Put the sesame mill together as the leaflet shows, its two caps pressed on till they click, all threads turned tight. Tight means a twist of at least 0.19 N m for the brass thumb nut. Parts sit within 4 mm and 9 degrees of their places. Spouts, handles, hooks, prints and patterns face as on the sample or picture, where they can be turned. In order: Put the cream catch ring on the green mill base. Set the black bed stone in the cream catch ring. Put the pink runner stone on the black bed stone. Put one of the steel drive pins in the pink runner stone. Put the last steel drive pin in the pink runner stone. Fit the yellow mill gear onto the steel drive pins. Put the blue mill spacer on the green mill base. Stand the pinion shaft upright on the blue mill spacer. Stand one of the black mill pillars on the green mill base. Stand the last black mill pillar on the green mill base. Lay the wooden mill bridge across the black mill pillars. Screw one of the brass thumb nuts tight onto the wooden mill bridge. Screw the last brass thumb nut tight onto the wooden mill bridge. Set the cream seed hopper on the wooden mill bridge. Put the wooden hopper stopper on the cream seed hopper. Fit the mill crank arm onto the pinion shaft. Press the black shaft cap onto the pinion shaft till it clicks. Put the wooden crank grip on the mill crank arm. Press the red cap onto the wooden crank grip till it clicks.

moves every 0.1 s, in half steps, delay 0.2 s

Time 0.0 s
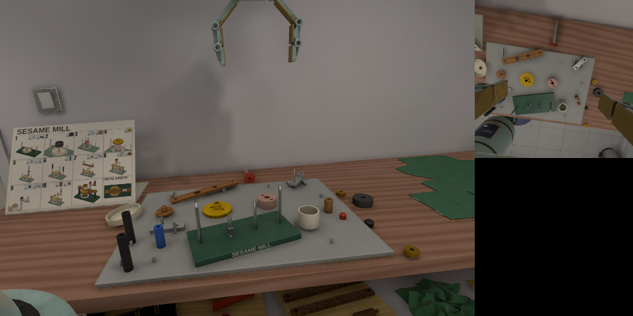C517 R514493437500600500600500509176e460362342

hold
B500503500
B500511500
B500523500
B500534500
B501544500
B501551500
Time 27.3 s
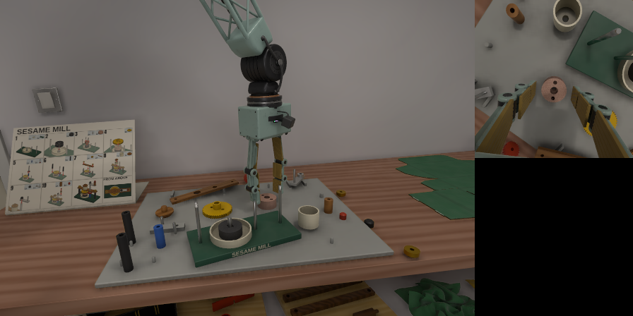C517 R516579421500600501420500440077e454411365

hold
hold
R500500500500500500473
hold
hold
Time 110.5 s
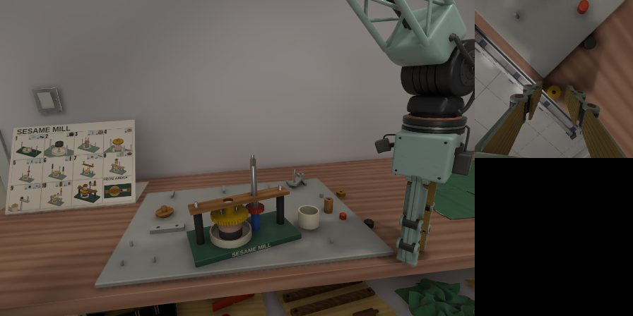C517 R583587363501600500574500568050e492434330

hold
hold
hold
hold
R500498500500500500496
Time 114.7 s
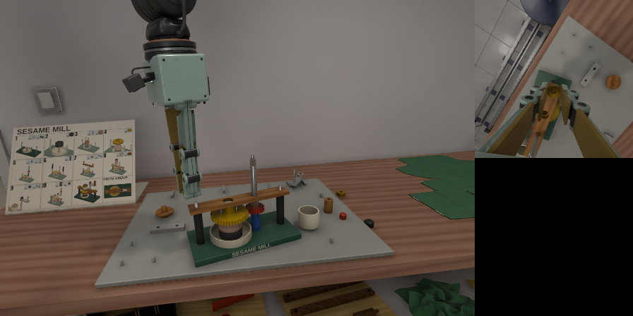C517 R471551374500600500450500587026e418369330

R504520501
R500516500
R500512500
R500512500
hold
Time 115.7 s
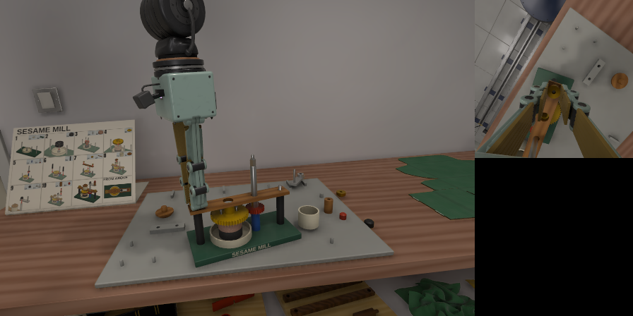C517 R473557375500600500453500588026e424373334

R500500500500578500500
R500500500500578500500
R500500500500578500500
R500500500500578500500
R500500500500580500500
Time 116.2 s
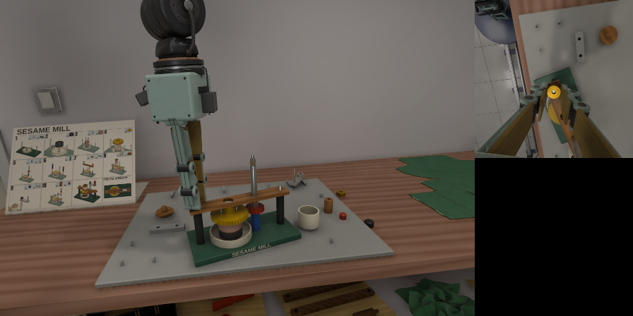C517 R473557375500600500526500597026e424373334

R500500500500580500500
R500500500502578501500
R500500500502578501500
R500500500500580500500
R500500500497580500500
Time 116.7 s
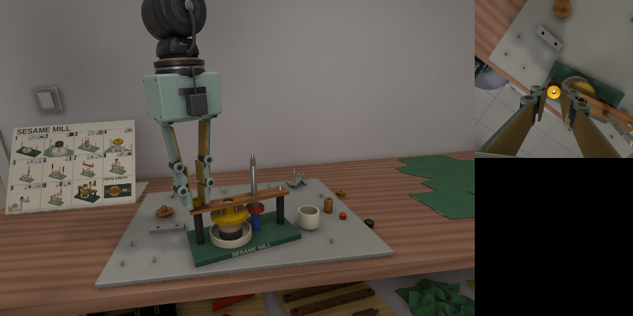C517 R473557375500600500585500552026e424373334

R500500500499578502500
R500500500502580501500
R500500500501580498500
R500500500500578500500
R500500500499578502500
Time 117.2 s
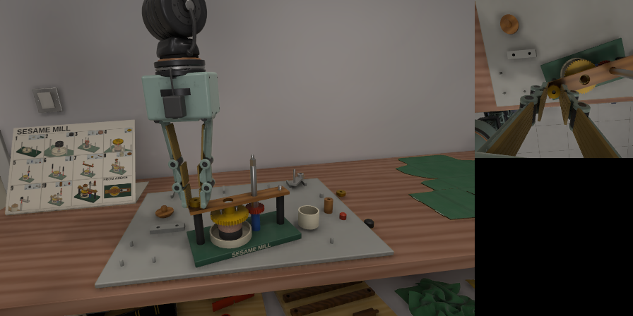C517 R473557375500600500598500478026e424373334

R500500500499580502500
R500500500500580500500
R500500500501580498500
R500500500500580500500
R500500500500578500500
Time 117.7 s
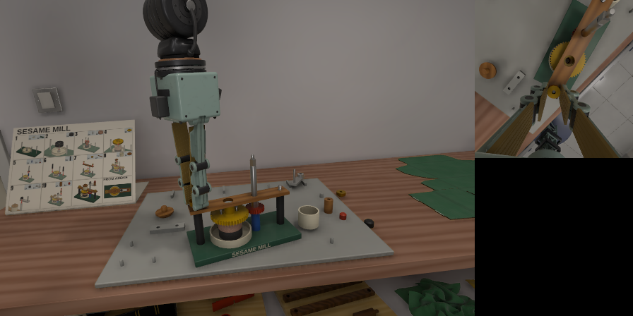C517 R473557375500600500556500417025e425373335

R500500500500578500500
R500500500500580500500
R500500500500580500500
R500500500500578500500
R500500500500580500500
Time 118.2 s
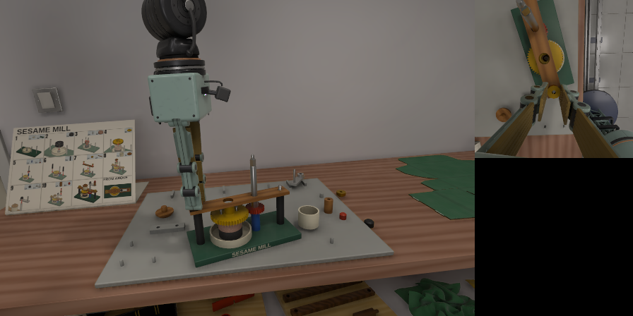C517 R473557375500600500483500401025e424373334

R500500500500580500500
R500500500500578500500
R500500500500578500500
R500500500500580500500
R500500500500580500500
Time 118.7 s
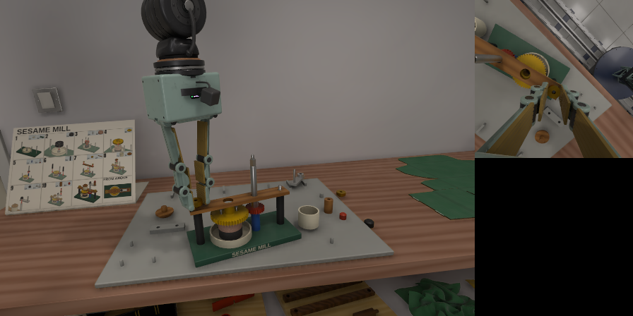C517 R473557375500600500420500440025e424373334

R500500500500580500500
R500500500500580500500
R500500500500578500500
R500500500500578500500
R500500500500580500500
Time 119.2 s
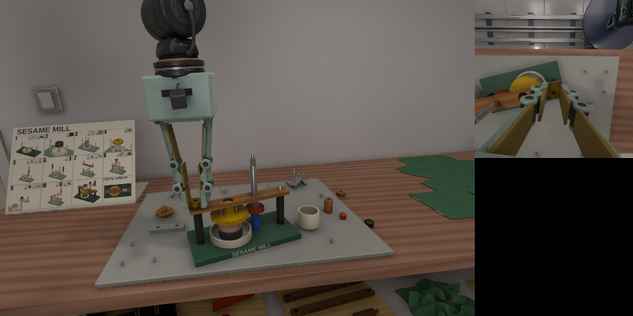C517 R473557375500600500401500512025e424373334

R500500500500574500500
R500500500500546500500
hold
hold
R500500500500500500500
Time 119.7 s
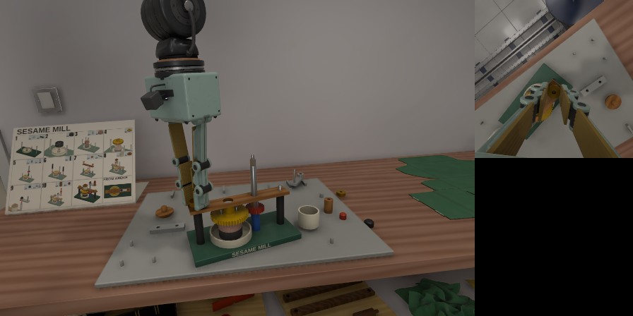C517 R473558375500600500424500565025e424373335

hold
R500500500500502500511
hold
R500500500500500500500
hold
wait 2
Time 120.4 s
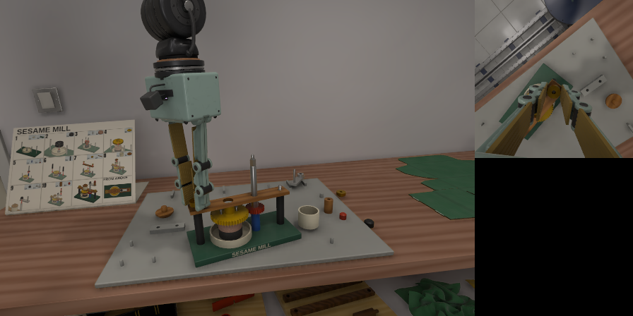C517 R473558375500600500425500566037e424373335

R500500500500494500500
R500500500500466500500
R500500500500436500500
R500500500500422500500
R500500500500420500500
